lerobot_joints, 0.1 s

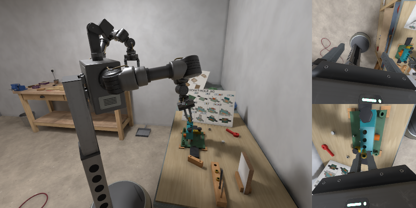R joints 99 25 -119 101 -71 -10 104, 553 -249 185, 19 -18 -97, -86 45 -25, 18. L joints 149 40 -112 133 -73 44 -144, 359 261 488, 1 0 -100, 57 -82 0, 110. Torso joints 887. Base. Camera -112 -998 691, 44 82 -37, 87 -49 -5
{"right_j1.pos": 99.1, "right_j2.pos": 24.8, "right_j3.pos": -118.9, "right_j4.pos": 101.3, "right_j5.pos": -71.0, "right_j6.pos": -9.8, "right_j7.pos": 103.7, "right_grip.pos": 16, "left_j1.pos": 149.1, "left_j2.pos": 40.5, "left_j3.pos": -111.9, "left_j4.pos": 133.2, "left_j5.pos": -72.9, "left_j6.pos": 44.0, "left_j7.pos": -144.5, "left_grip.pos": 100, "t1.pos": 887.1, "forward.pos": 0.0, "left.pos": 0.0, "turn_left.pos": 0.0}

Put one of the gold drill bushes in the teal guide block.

{"right_j1.pos": 97.8, "right_j2.pos": 24.7, "right_j3.pos": -119.2, "right_j4.pos": 100.3, "right_j5.pos": -70.1, "right_j6.pos": -10.8, "right_j7.pos": 102.6, "right_grip.pos": 0, "left_j1.pos": 149.1, "left_j2.pos": 40.6, "left_j3.pos": -111.8, "left_j4.pos": 133.4, "left_j5.pos": -72.9, "left_j6.pos": 44.0, "left_j7.pos": -144.4, "left_grip.pos": 100, "t1.pos": 887.2, "forward.pos": -0.2, "left.pos": 0.0, "turn_left.pos": 0.0}
